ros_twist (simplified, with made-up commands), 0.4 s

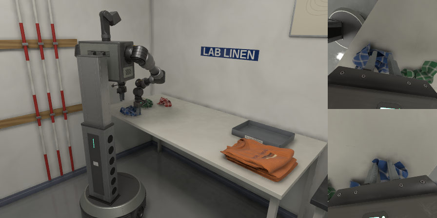R 403 -35 14, 0 0 -100, -100 -7 0, 27. L 434 166 117, 0 0 -100, 99 11 0, 31. Base. Camera -1297 -1079 736, 86 40 -32, 42 -91 1

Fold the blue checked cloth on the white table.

right_twist: {linear: {x: -0.011, y: -0.001, z: -0.002}, angular: {x: 0.00, y: 0.00, z: 0.00}}
right_gripper: {position: 0.014}
left_twist: {linear: {x: 0.000, y: 0.000, z: 0.000}, angular: {x: 0.00, y: 0.00, z: 0.00}}
left_gripper: {position: 0.031}
cmd_vel: {linear: {x: 0.000, y: 0.000}, angular: {z: 0.000}}
